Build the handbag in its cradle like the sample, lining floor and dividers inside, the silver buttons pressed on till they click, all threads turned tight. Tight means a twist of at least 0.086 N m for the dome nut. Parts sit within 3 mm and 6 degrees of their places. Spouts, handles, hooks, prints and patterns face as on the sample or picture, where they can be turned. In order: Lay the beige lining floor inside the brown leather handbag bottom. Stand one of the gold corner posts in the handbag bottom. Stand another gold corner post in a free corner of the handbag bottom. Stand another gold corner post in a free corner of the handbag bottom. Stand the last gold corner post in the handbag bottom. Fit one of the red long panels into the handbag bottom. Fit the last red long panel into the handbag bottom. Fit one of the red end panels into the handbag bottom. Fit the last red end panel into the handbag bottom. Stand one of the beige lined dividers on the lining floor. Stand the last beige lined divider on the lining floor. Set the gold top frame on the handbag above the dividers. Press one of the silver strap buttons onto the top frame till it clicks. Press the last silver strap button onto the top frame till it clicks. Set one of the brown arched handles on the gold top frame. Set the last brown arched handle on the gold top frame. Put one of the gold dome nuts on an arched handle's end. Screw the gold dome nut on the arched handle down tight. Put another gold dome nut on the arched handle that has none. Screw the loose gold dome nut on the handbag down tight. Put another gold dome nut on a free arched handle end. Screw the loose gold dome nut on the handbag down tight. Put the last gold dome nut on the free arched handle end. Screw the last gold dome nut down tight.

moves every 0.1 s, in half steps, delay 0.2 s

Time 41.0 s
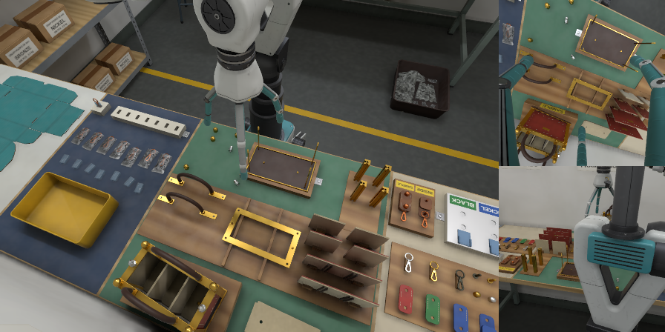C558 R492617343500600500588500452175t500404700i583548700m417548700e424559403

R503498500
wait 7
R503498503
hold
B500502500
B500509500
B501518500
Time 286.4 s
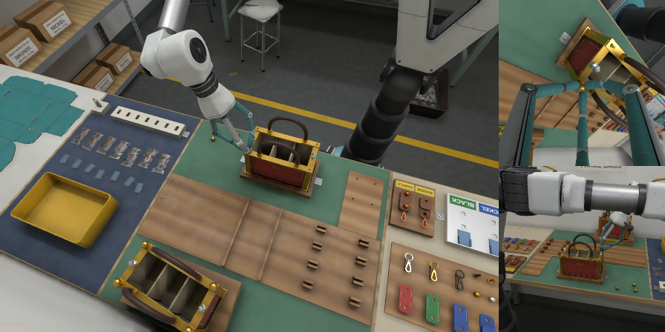C558 R492649358538591486587459471011t500489698i509506698m490508699e471567456

R501500501557636479500
R501500501542600484500t500505499m507487496
hold
hold
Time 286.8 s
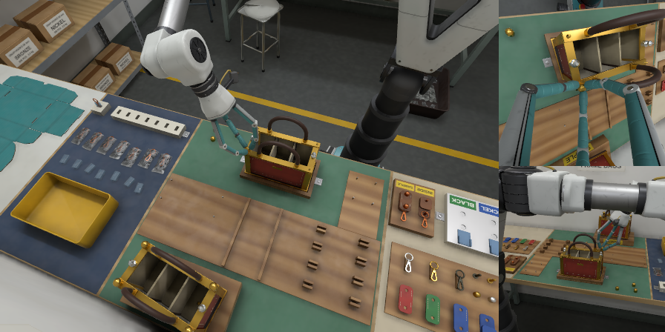C558 R492649358538591485528474408010t500488699i510506698m492507698e471567456

R503502503504506498500
hold
hold
hold
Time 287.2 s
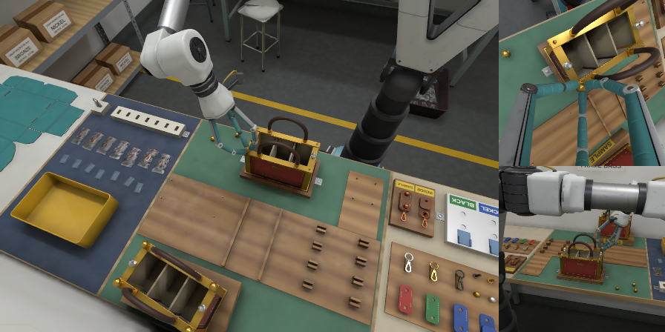C558 R492649358538591485518477404011t500488699i510506698m491506698e471567456

R501498501500500500500
hold
hold
hold
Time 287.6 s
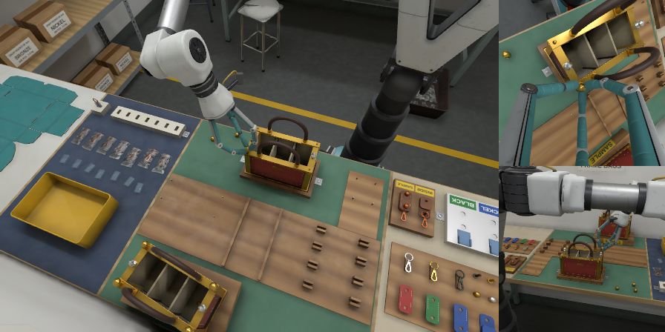C558 R492649358538591486517478404011t500488699i510506698m491506698e471567456

R503500503482456508500t500506498i493498498m506491497
R504502504464412513500t500503499i498498499m503497499
R504504504449376521500t500499500i501499500m500501500
R506504503443362521500t500498500i502499500m499502500
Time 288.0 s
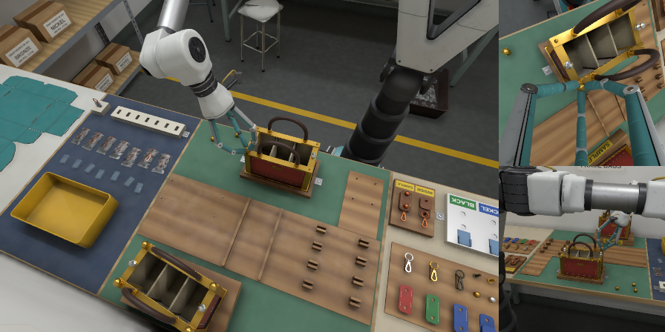C558 R492649358538591486526474407010t500488699i508507698m491504698e471567456

R506502503440356524500t500497500i503499500m499502500
R506500503440356524500t500497500i503499500m499502500
R504498501440356524500
R504498501442358522500i501500500m501502499
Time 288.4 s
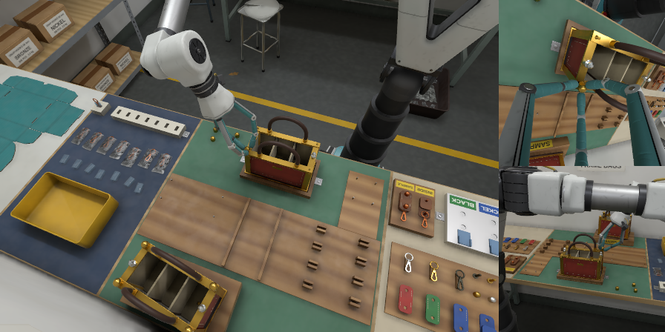C558 R492649358538591486586459470017t500485699i512508698m487506699e471568456

R503498500440358521500m502501499e499496499
R503498500440358521500
R503496500440358521500
R503496500442360522500
